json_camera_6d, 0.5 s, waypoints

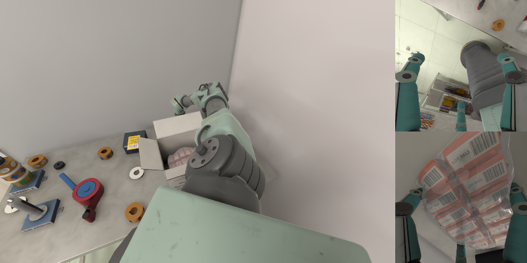R -99 22 951, -1 72 70, -66 52 -54, 142, tips 0 -73 146, 79 46 141, -67 38 145. L -356 215 116, -1 72 70, 29 -66 69, 142, tips 0 82 147, 71 -41 147, -71 -41 147. Base. Head -73 44. Camera 1480, 0 -72 -69
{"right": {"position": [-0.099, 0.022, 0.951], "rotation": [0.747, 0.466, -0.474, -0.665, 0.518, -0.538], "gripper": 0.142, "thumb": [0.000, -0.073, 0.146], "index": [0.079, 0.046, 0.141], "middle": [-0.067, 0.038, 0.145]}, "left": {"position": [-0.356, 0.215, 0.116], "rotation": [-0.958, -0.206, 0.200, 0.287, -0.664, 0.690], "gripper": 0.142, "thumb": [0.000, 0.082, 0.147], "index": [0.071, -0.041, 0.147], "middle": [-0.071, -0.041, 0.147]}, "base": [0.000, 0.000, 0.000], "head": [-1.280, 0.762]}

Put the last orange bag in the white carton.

{"right": {"position": [-0.099, 0.024, 0.950], "rotation": [0.747, 0.462, -0.478, -0.665, 0.512, -0.544], "gripper": 0.054, "thumb": [0.000, -0.040, 0.147], "index": [0.033, 0.020, 0.152], "middle": [-0.019, 0.011, 0.142]}, "left": {"position": [-0.356, 0.215, 0.116], "rotation": [-0.958, -0.206, 0.200, 0.287, -0.664, 0.691], "gripper": 0.142, "thumb": [0.000, 0.082, 0.147], "index": [0.071, -0.041, 0.147], "middle": [-0.071, -0.041, 0.147]}, "base": [0.000, 0.000, 0.000], "head": [-1.280, 0.762]}
